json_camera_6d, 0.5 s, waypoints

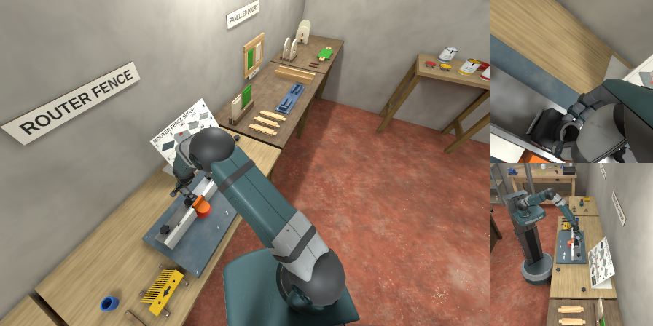R -262 162 915, 30 75 58, -71 -23 66, 26, tips 16 26 124, 22 67 125, 4 67 125. Base. Camera 925, 0 -62 -78
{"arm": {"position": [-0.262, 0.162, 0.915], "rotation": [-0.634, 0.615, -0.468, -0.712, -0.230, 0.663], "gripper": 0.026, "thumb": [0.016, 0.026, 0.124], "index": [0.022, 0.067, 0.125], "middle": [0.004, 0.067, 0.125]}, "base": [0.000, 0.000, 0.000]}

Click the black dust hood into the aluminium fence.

{"arm": {"position": [-0.262, 0.170, 0.923], "rotation": [-0.647, 0.603, -0.466, -0.702, -0.233, 0.673], "gripper": 0.011, "thumb": [0.018, 0.042, 0.120], "index": [0.021, 0.055, 0.122], "middle": [0.005, 0.062, 0.123]}, "base": [0.000, 0.000, 0.000]}
